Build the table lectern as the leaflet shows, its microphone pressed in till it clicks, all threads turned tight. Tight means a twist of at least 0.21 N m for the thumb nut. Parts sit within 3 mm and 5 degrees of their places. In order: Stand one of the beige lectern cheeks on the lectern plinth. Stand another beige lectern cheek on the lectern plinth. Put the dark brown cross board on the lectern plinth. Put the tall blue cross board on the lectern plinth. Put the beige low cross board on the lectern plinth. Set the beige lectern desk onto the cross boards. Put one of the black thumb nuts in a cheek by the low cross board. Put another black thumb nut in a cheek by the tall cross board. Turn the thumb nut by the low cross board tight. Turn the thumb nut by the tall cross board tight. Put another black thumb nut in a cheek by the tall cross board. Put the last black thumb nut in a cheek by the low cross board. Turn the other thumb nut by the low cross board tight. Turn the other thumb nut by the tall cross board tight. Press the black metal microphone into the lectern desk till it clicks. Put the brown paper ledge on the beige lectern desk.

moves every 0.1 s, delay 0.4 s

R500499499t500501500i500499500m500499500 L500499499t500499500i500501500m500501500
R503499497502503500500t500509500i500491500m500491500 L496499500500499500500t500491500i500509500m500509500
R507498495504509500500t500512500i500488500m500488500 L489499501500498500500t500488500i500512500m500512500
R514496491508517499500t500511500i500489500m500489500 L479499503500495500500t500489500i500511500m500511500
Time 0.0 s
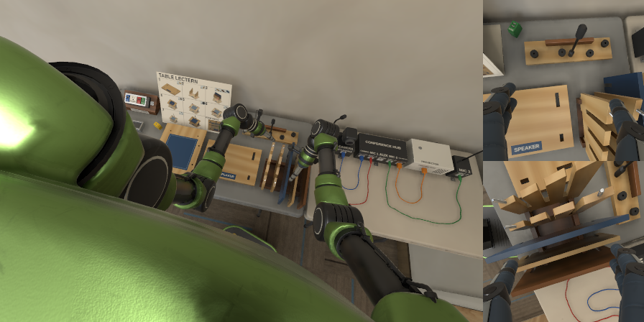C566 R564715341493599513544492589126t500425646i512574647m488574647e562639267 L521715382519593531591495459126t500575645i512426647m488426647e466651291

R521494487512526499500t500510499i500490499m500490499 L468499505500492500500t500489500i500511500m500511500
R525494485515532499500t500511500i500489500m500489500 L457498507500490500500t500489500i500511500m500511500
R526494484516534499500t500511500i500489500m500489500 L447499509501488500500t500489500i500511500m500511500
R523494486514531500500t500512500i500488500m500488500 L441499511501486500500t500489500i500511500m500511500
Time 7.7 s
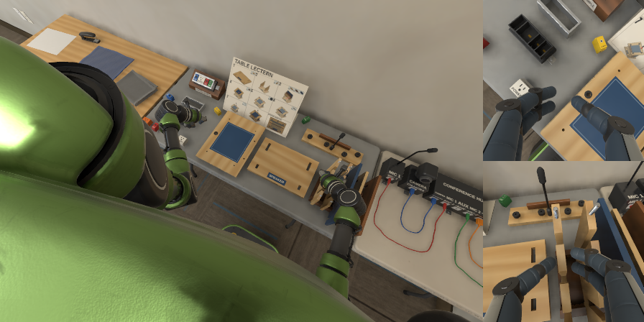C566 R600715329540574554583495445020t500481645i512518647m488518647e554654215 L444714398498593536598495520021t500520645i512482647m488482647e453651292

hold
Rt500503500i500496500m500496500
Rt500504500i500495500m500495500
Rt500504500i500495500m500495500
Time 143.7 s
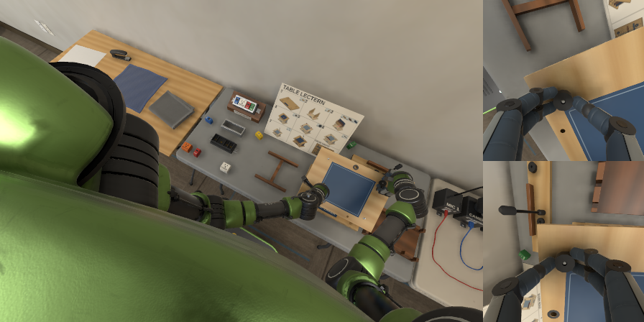C566 R652710319517594530467534412020t500481645i512518646m488517646e571651232 L580725313516594530580470551020t500520645i512483646m488484645e475652275

R499498500489436480500t500499500i500502500m500502500 L500499500489435479500
R499498500488433479500t500499500i500502500m500502500 L499499500489432479500
R499498500488432479500t500498500i500502500m500502500 L499498500489432479500t500499500
R498498500487431479500i500502500 L498498500488432479500i500498500m500498500
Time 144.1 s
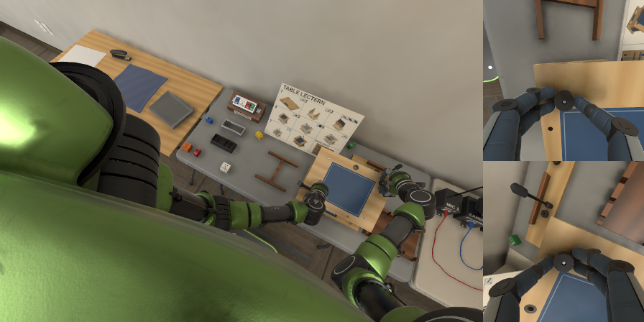C566 R652711319517594529519526405026t500478645i512521646m488521646e577649235 L580725313516594529540467585026t500524644i512480646m488480645e482651274

R498499499487431479500t500498500m500501500 L498499500488432479500
R498499499487432479500t500499501 L498499499488431479500
R498499499487432479500t500499501 L498499499487431479500t500501501i500498500m500498500
R498499499487432479500 L498499499487432479500
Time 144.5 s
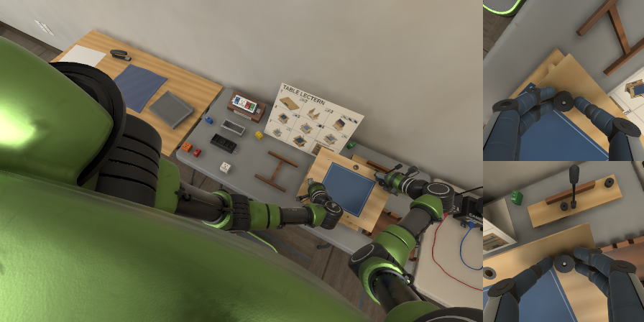C566 R652711319518594530586500448030t500476645i512523646m488523646e588644242 L580725313518594530458480588026t500523644i512479646m488480645e496645275

R498499499486432479500 L498499500487432479500
R498499499487432478500 L498499500487432479500t500501501i500499501m500499501
R499499500487432478500 L499499500487432479500
R499499499487432478500 L499499499487432479500
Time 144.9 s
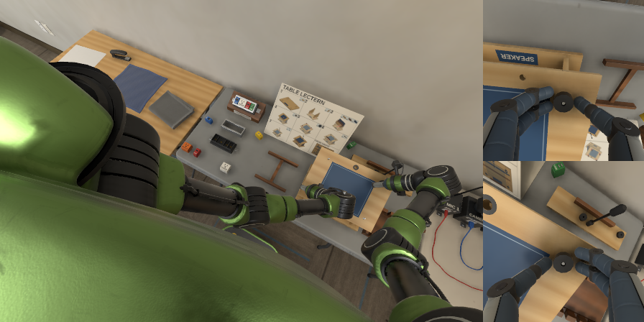C566 R652710319517594531592473528032t500475645i512524646m488524646e593638251 L579725313518594530405509529029t500524644i512477646m488478646e506640279

R499499499487432478500 L499499499487432478500t500501500
R499499499487432477500 L499500499487432478500
R499499499487432477500 L499500499488432478500
R499499499487433477500 L499499499488432478500
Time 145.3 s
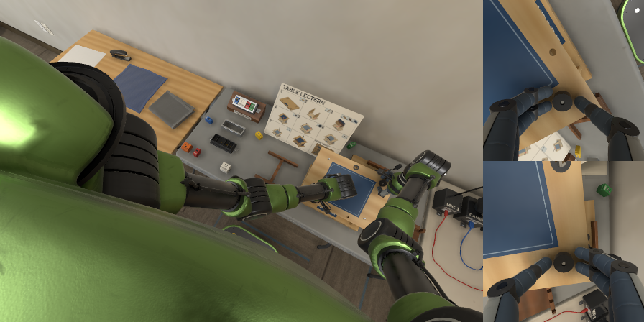C566 R652711318517594531543465583032t500475645i512524646m488524646e591638254 L579725312517594530414529458031t500524645i512476647m488477646e506640283

R499499499488433478500 L499499500488432478500
R499499500488432478500 L499499500488432477500
R499499500488432478500 L499499500488432477500
R498499500488433478500 L498500500488433477500
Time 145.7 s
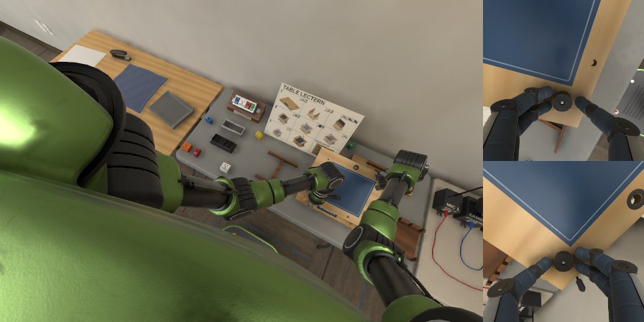C566 R652710318516594530450482585032t500475645i512524646m488524646e580644249 L580725312516594531492532406031t500525645i512477647m488477646e493646284

R499499499490439479500 L499499500490439479500i500499500m500499500
R499499500491446482500 L499499500491446481500
R500499500493455484500 L500499499493455484500
R500499500496470489500 L500500499495470489500
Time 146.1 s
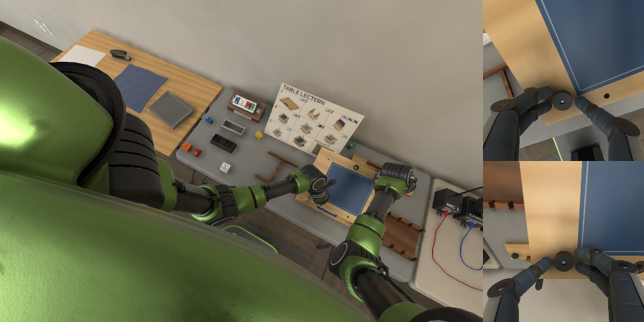C566 R652710319515594529403510521032t500475646i512524646m488524646e572649239 L580725312515594530570511430031t500525645i512477647m488477646e480651280

hold
Rm500501500
R499499499
hold
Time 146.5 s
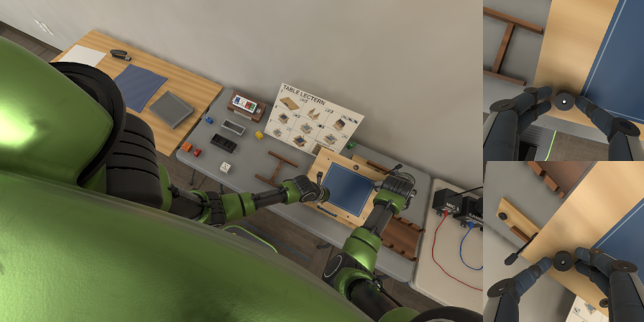C566 R652710319517594529411527464032t500475646i512524646m488524646e569651233 L580725313516594530597490479032t500525645i512476647m488476647e474652277

Rt500505500i500496500m500496500 Lt500496500i500505500m500505500
R499499499500502501500 L499499499500502500500
R499499500500503501500t500505500i500496500 L499499499501503501500t500496500i500505500m500505500
R499499500501506502500t500504500i500496500m500496500 L499499500501506502500t500496500i500505500m500505500
R499499500502510503500t500503500i500496500m500496500 L499499500502511504500t500499500i500501500m500501500
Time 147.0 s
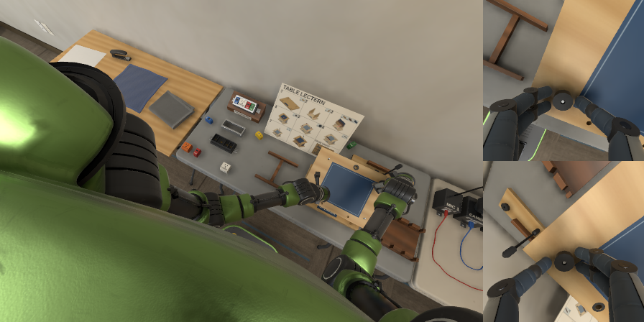C566 R652710319517594530413529461032t500475646i512524646m488524646e568651232 L580725313517594530598488483032t500525645i512476647m488476647e473652276

R499499499504520506500t500501499i500499500m500501500 L499500500503520506500t500488496i500509497m500509497
R498499499505531510500t500514494i500490497m500491497 L499500499506531510500t500478490i500517493m500516493
R498499499508546515500t500524488i500482493m500483493 L498500499508546515500t500481491i500515494m500514494
R499499499510558518500t500521490i500485494m500485494 L499499499510558518500t500481491i500516493m500515494
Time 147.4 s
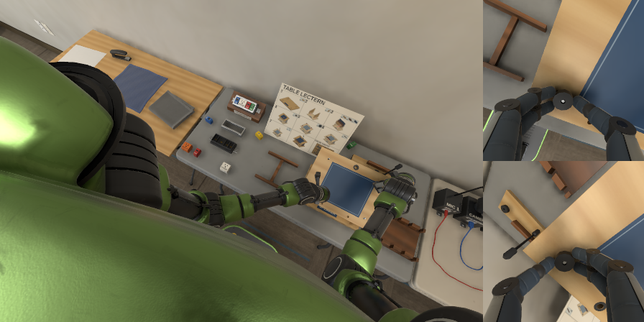C566 R652710319517594530410527465022t500480646i512519646m488519646e569651233 L580725313516594530597490478021t500520645i512481647m488482647e474652277

R499499499512566520500t500520491i500485494 L499499499511566520500t500482492
R499498499512569521500t500522490i500483493m500483494 L499499499511568521500i500517494
R499498500512569521500t500525487i500481491m500481492 L499499499511569522500t500479490i500519493m500517493
R499498500512569522500t500527486i500479491m500480491 L499499500511569522500t500475487i500522490m500520491
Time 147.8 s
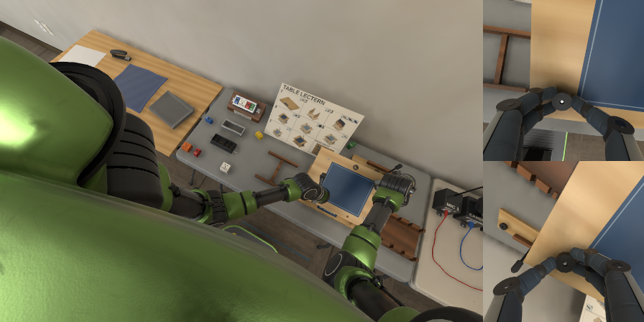C566 R652711318516594530401515505017t500483644i512517646m488517645e571650238 L580725313515594531581506441016t500517644i512483646m488484645e478651279

R499498500512568522500t500526486i500480491 L499499500512568522500t500474486i500523490m500521491
R499498500512568522500i500480491 L499498500512568522500
R499497501512568522500t500527486 L499498499512568523500m500521491
R499497501512568523500 L499498500512568523500
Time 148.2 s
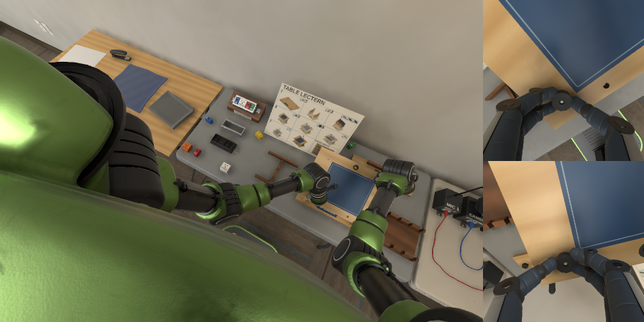C566 R652711318517594531436487576016t500484644i512516645m488517645e579645248 L580726312517594531509529405016t500517644i512483646m488484645e491647284

R499497501513568523500t500528485i500479491m500479491 L499498500513568523500
R499497501513568523500 L498499500513569523500
R499497501513569522500 L498499499513569523500
R499497501513569522500 L498499499513569522500
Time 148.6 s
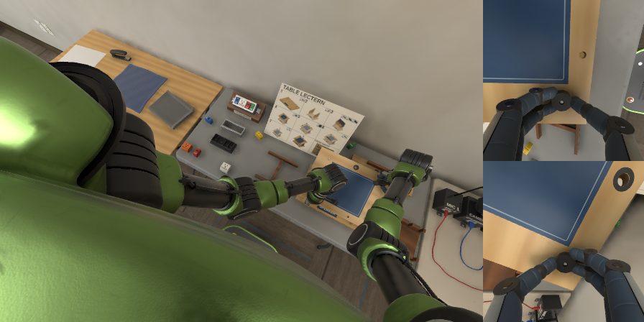C566 R652711318518594530516467593016t500484644i512516645m488517645e588639254 L580726312518594530431533436016t500517643i512483645m488484645e503641284

R499497501514569522500 L498499499513569522500
R499498501514569522500 L498499499513569522500
R499498501514569522500 L498499499514569522500
R499498500514569522500 L498500498514570522500
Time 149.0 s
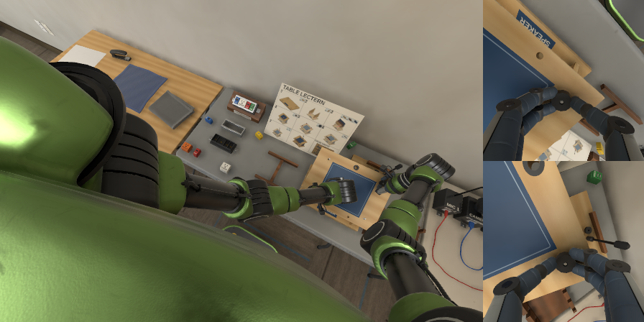C566 R651711318518594529585470544015t500484644i512516645m488517645e593638251 L579725313517594529402514513015t500516643i512483645m488484645e507639279

R499498500514569522500 L498500498514570522500
R499498500514570522500 L498500498514570522500
R499499499514570521500 L498500498513570521500
R499499499514569521500 L498500498513569520500
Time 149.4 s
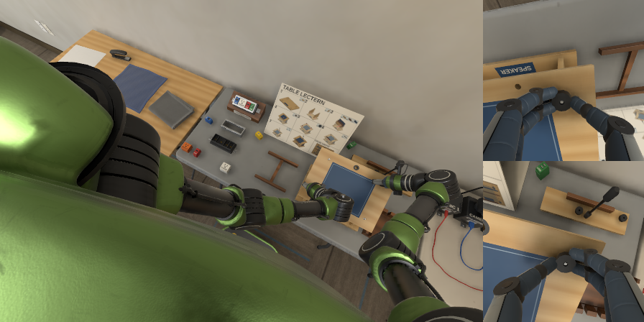C566 R651711318517594528593494463015t500484644i512516645m488517645e588643243 L580725313517594529442486581015t500517643i512483645m488484645e498644275

R499499499513564519500 L498500498512564519500
R499499498512559517500 L498500498511559517500
R500499498510546513500 L498500498509546513500
R499499499507528507500 L498499498505528507500
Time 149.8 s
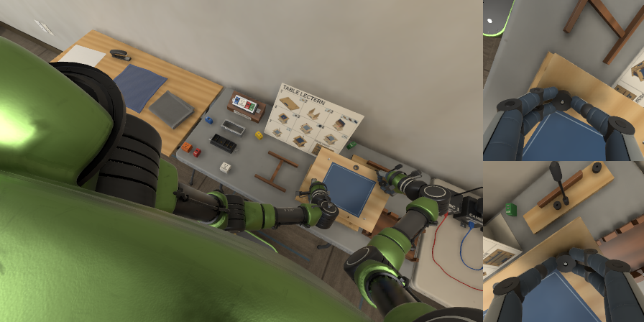C566 R652711319516595528534521408015t500484644i512516645m488517645e578649235 L580725313515595529525468591015t500517643i512484645m488485645e483650274

Rt500527486i500479490 L498499498502513502500
hold
hold
hold
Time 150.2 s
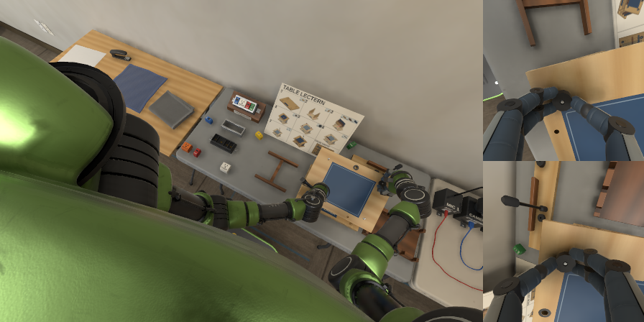C566 R652711319516594529468533411015t500484644i512516645m488517645e571651231 L580725313515594530580470553015t500517643i512484645m488485645e475652274

L498499499500500500500
hold
hold
hold
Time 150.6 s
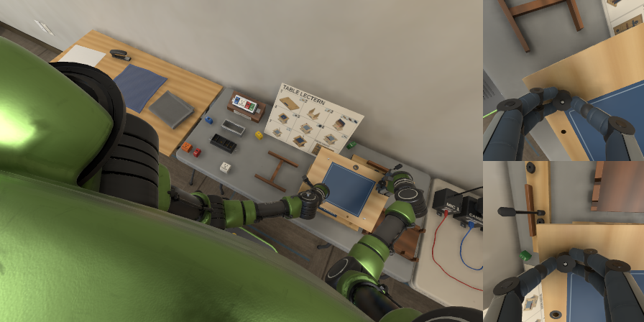C566 R652711319517594530463534414015t500484644i512516645m488517645e570651231 L580725313516594530583471547015t500517643i512484645m488485645e475652275

R499498499500499499500t500517493i500487495m500487495 L498499499500499498500t500483493i500514495m500512495
R499498499500497499500t500503499i500498499m500498499 L498499499500498497500t500497499i500502499m500502499
R499498499499493498500t500499500i500501500m500501500 L499499499499494496500t500501500i500499500m500499500
R499499499498489496500t500498500i500502500m500502500 L499499499498489496500t500502500i500497500m500498500
R499499500496480493500t500497500i500503500m500503500 L499499499496480493500t500503500i500496500m500497500
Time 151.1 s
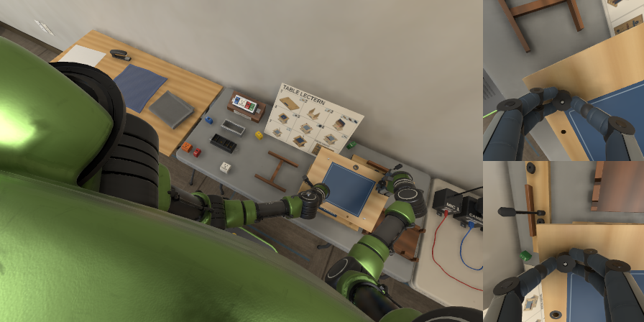C566 R652711319517594530463534414015t500484644i512516645m488517645e570651231 L580725313515594530583472548015t500517643i512484645m488485645e475652275

R499499500494470490500m500503500 L499500499495469490500m500497500
R499499500492455486500 L499500499492455486500i500497500
R498499500490443482500 L499500500490443482500i500499500
R499499500489435480500 L499499500489435479500
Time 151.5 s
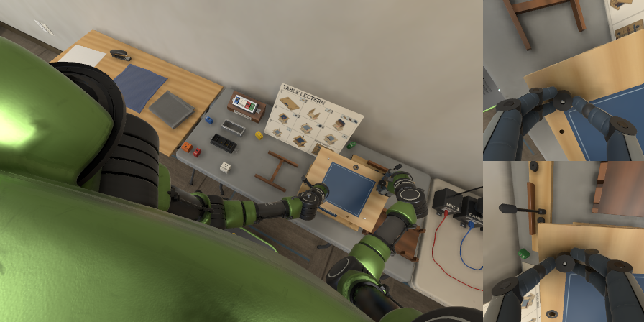C566 R652711319517594530472534410021t500481644i512519646m488519645e572651232 L580725313516594530577469555021t500521644i512482646m488483646e476652275

R499499500488432479500 L499500500489432479500t500500499
R498499500488432479500 L498500500489432479500
R498499500487432479500 L498499500488432479500
R498499499487432479500 L498499500488432479500
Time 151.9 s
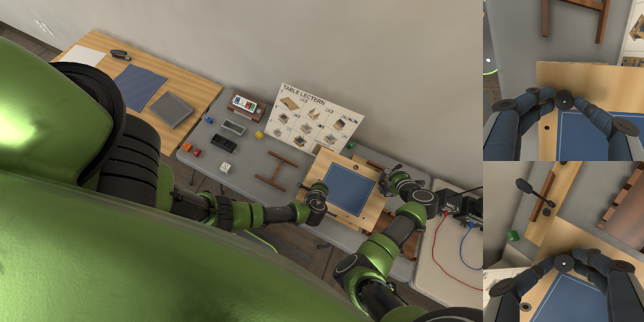C566 R652711319517594529519526405025t500479644i512520646m488521645e577649235 L580725313516594529540467585026t500523644i512479646m488481646e482651274

R498499499487432479500t500499500 L499499500487431479500t500499500i500499501
R498499499487432479500t500499499 L499499500487431479500t500498501
R498499499487432479500 L498499500487431479500i500498501
R498499499486432478500 L498499500487432479500
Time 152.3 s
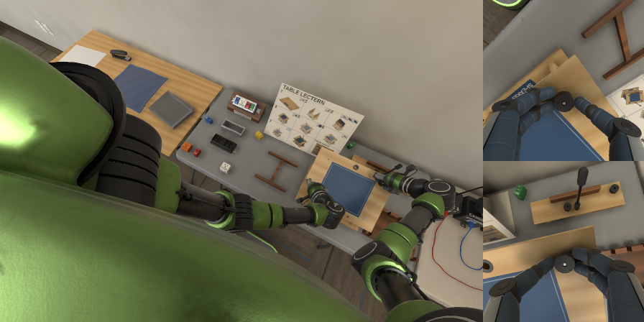C566 R652711319518594530590496457025t500479644i512521646m488521645e590642245 L580726313518594530448483584026t500523643i512480645m488481645e500644276

R498499500487432478500 L499500500487432479500
R499498500487432478500t500500501i500501500 L500500499487432478500
R499498500487432478500 L500500499487431478500i500497501
R499499500487432478500 L499500499487431477500
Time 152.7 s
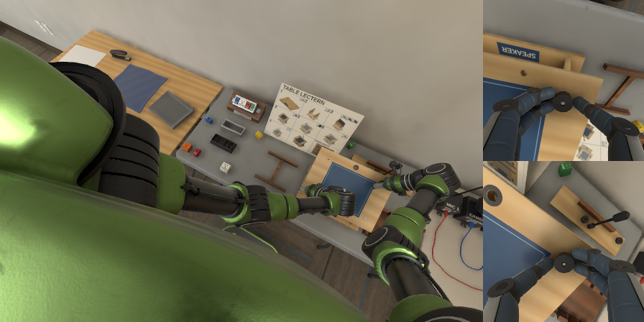C566 R651711319517594531588471538026t500478643i512521646m488521645e593638253 L579725313517594531402512519024t500521644i512480645m488480646e507639280

R499499499487432478500 L499500499487431477500
R499499499487432477500 L500500500487432477500
R499499499487432477500 L500499500487432477500
R499499500488432477500i500501500m500501500 L500499500487431477500
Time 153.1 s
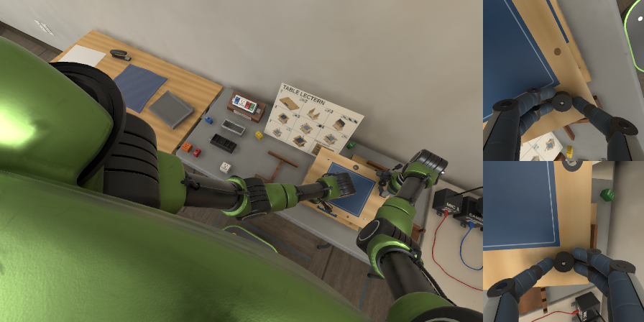C566 R652711318517594531523466591026t500478644i512521646m488521645e587640254 L579725312516594531426532441024t500521644i512480646m488480646e502642284

R499499500488432478500 L500499500487431476500
R499499500488432478500t500499500 L500499500488431476500
R499499499488433478500 L500499501488432477500
R499499499490439479500 L500499501489438478500i500498500
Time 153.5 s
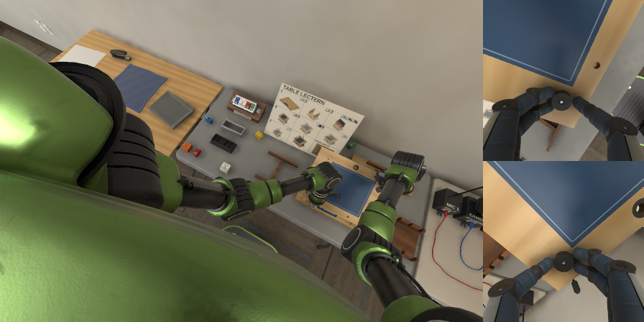C566 R652711318516594530441485579026t500478644i512521646m488521645e578646247 L580725312515594531502531405024t500521644i512479646m488480646e490647283

R499499500492446481500t500499501 L500499501491445480500i500498500
R500499500493455484500m500501501 L500499501493454483500t500500499
R500499500495471489500i500501501 L501499501496470488500
R500499500498486495500 Li500501500
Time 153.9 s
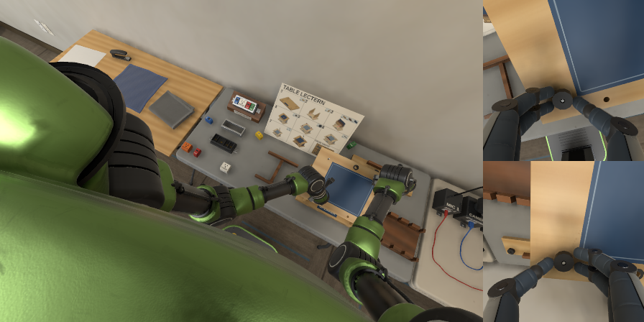C566 R652711319515594529401513510028t500477644i512522646m488522645e571650237 L580725312514594530577508437025t500521644i512479646m488480646e478651279

Rt500499500
R499499500500499500500 L499499500500499499500i500502500
hold
hold
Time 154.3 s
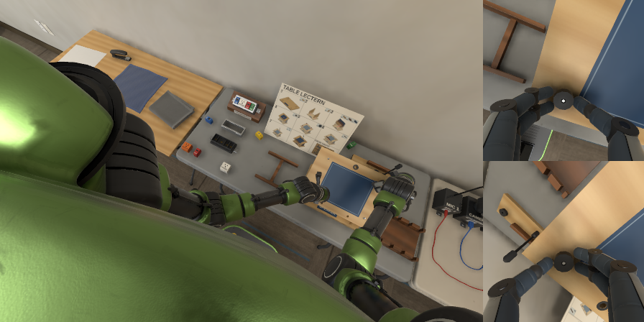C566 R652711319517594529412528462029t500476645i512523646m488523646e569651233 L580725313516594530598490481025t500521643i512477646m488480646e474652277

R499500499501501500500t500504500i500496500m500496500 L499499499500501500500t500500502i500503501m500503501
R499500499501503501500t500509500 L499499499501503501500t500494502i500503501
R499500499501506502500t500504500i500495500m500496500 L499500500501506502500i500504501m500503501
R499500500502510503500t500504500i500495500m500496500 L499500500502510503500t500503501i500505500m500504500
R498500500503519506500t500498500i500499500m500496500 L498501500503519506500t500495498i500506498m500505498
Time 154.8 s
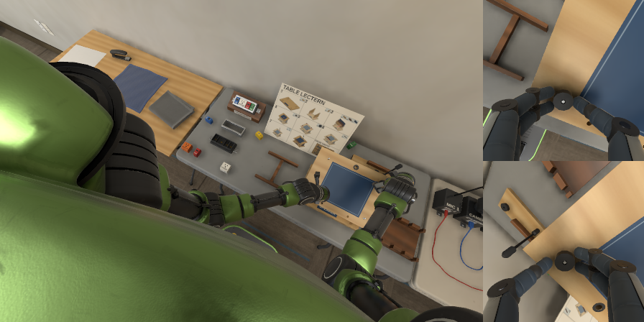C566 R652710319517594530413528460030t500476645i512523646m488523646e569651233 L580725313516594530598488483024t500521643i512479646m488480646e473652276

R498500500505529509500i500501500m500496500 L498501500505529509500t500479490i500516493m500515493
R499500500508544514500t500508497i500495498m500496498 L499501500507544514500t500466481i500525488m500523489
R500500499510556517500t500523490i500483494m500485494 L499500500510556518500t500464477i500527486m500526487
R500500499511564520500t500533482i500474489m500477489 L499500499511564520500t500465479
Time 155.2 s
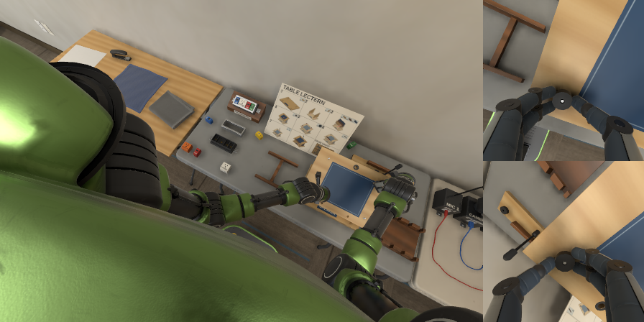C566 R652710319517594530409526468020t500481645i512519647m488518646e569651234 L580725313516594530596491475021t500520646i512482647m488484647e474652277

R499500498511567521500t500528486i500478491m500480491 L499500499511567521500t500466480i500527487
R498500499511567521500 L499499499511568522500
R498500499511567521500t500526487 L499499500511568522500
R498500499511567521500 L499499500511567522500
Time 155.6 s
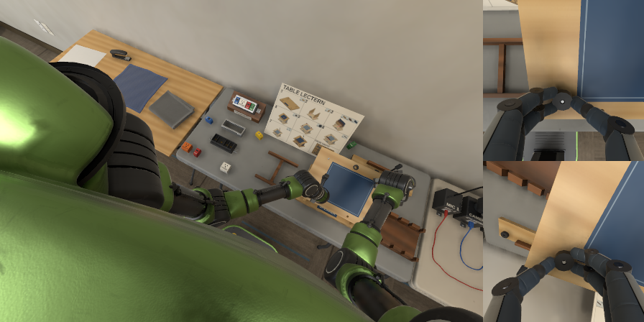C566 R652711319516594531403510522017t500482644i512517646m488515646e573649240 L580726313516594531570511429015t500517643i512484646m488486645e481651280

R498500499512568522500t500530484i500475489m500479490 L500499500511567522500
R498499500512567522500t500533481i500473487m500476488 L500499499511567523500
R498499500512567522500t500534480i500471487m500475487 L499499500512567523500
R498499500512567522500i500471486 L499500500512567523500
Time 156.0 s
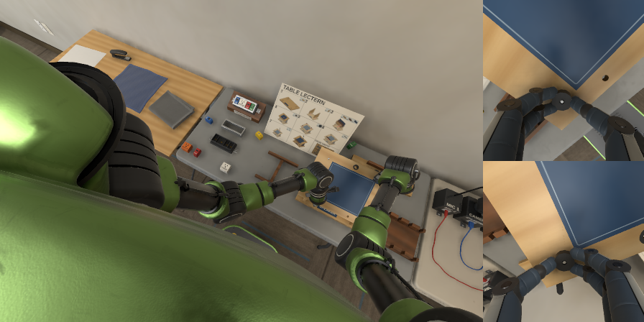C566 R652711319517594531449482584016t500483644i512517646m488515645e581644250 L580726313517593531493533406015t500517643i512484646m488486645e494646284

R498499500512567522500 L499500499512567523500
R499499501512567522500 L499500499512567523500
R499499501512567522500 L499500499513568523500
R499498502512567522500 L498500499513568522500
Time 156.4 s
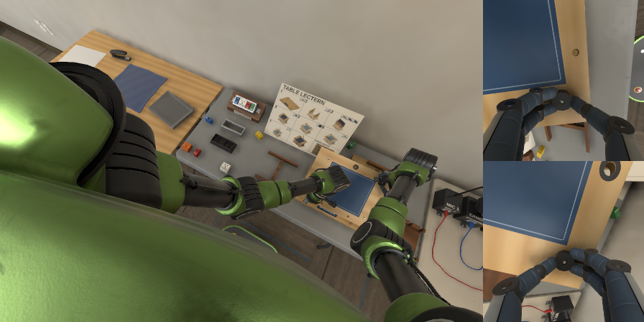C566 R652711318517594530531465589016t500483644i512517645m488514645e590638254 L579726313518594530421532447015t500517643i512484645m488486645e505641284

R499498502512565521500 L498500499513566522500
R500498502511555517500 L498500499511555518500
R500498501509543513500 L498500498509543515500
R500498501507534510500 L497500498507534511500
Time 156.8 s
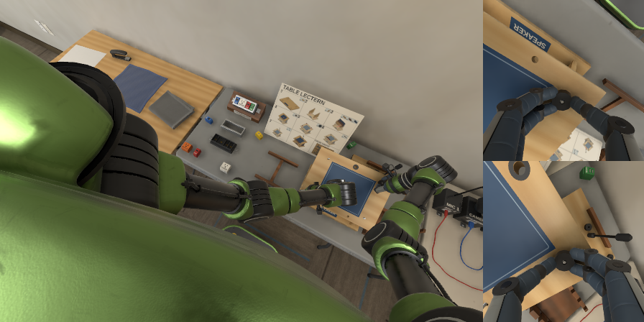C566 R651711318517594530591473532016t500483644i512517645m488514645e593638251 L580725313518594529404510525015t500517643i512484645m488486645e506640279

R501498501506530509500 L497500499507531510500
R501498501506530509500 L497500498507530509500
R501498501506530509500 L497500498507530509500
R501498501506530508500 L497500499506530509500
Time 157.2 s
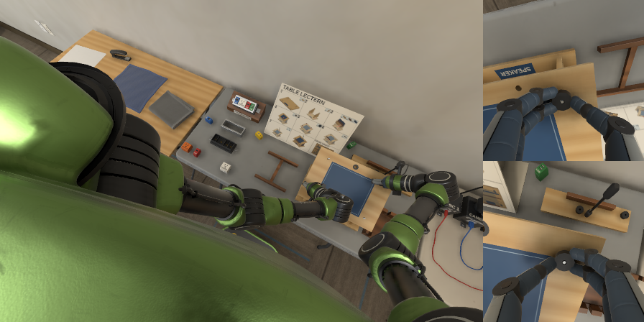C566 R651711319517594530595493469016t500483644i512517645m488514645e590642245 L580725313517594529437487577015t500517643i512484645m488486645e501643276

R502498501506530508500 L497500499506530510500
R502498501506530508500 L497500499506530510500
R502498501506530508500 L497501499507530509500
R502498501506530508500 L497501499507530509500
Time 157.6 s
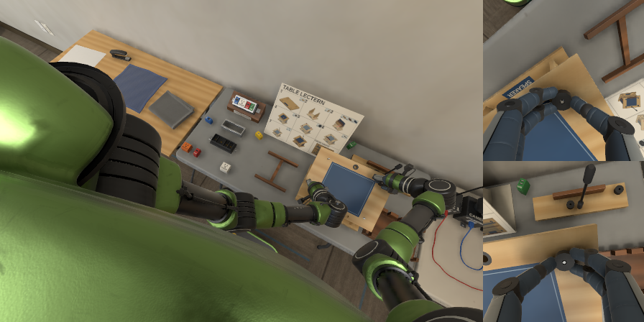C566 R651711319516594529579506438016t500483644i512517645m488515645e586645240 L580725313517594529469477592015t500517644i512484645m488486645e494646275

R502498500506530508500 L496500499506531509500
R503498500506530508500 L496501499506531509500
R503498500506529508500m500479489 L496500499506529509500
R503498500504521505500 L496500499505521506500
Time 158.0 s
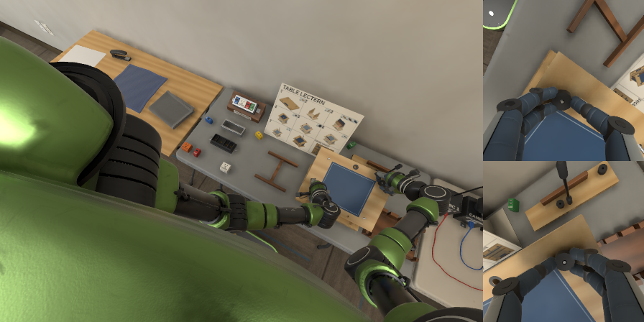C566 R651711319516594530552517416016t500483644i512517645m488515645e581648237 L580725313516594529505470595015t500517644i512484645m488486645e488649274

R503498500
R503498500501505500500
hold
hold
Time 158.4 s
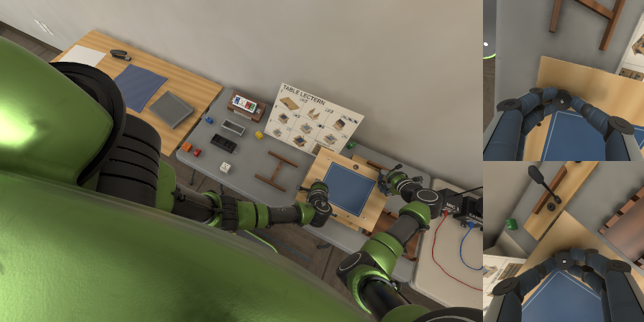C566 R651711319516594530520527406014t500483644i512517645m488512644e576649234 L581725313516594529539467586015t500517644i512484645m488486645e483650274

R499499500500500500500 L499499500500500500500
hold
hold
Lt500467481i500528486
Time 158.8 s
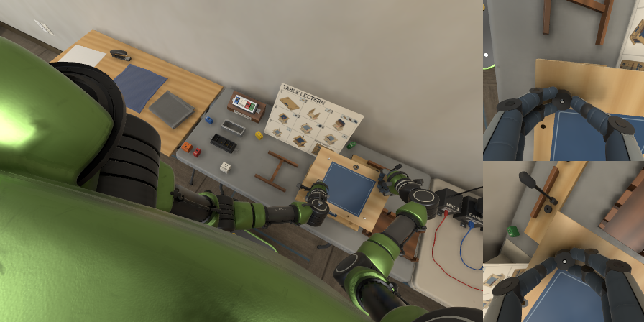C566 R651711319516594530514528405014t500483644i512517645m488512644e576650234 L581725313517594530543466584015t500517644i512484645m488486645e482650274

R498499500500500500500m500480490 L499499500500500500500
hold
hold
hold
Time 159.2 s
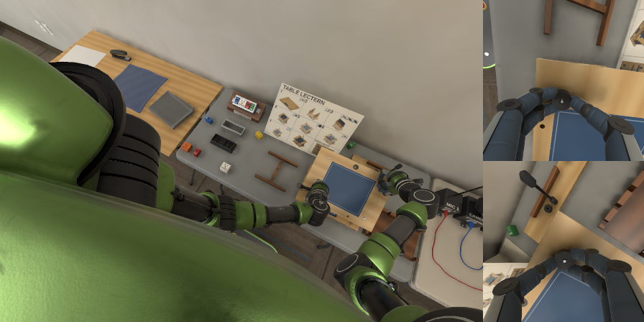C566 R650711319516594529516527405014t500483644i512517645m488512644e576649234 L581725314516594529542467584015t500517644i512484646m488486645e483650275

Rt500532482i500472487m500481491 Lt500468482i500527487m500524489
Rt500516493i500486495m500491496 Lt500484493i500514495m500512495
Rt500499500i500499500m500500501 Lt500501500i500500501m500501500
Rt500498500i500501500m500501500 Lt500502500i500499500m500499500
Rt500497500i500502500m500502500 Lt500502500i500498500m500498500
R499499500t500497500i500503500m500503499 Lt500503500i500497500m500496500
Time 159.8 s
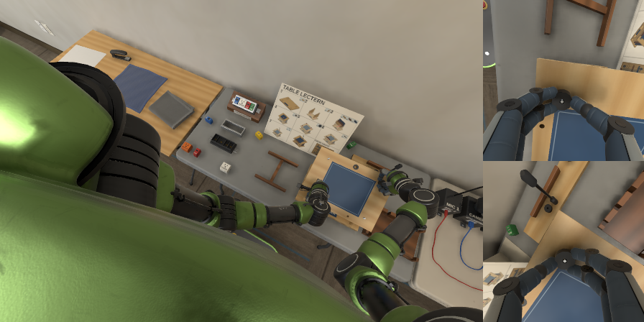C566 R650711319516594529517527405015t500483644i512518645m488512644e576649234 L581725314516594529541467585016t500517644i512483646m488485645e483650275

Ri500503500 L498500500i500497500
Ri500503500m500503500 Li500497500m500497500
Lm500498500
Rm500502500 Li500498500
Rm500501500 Li500498500
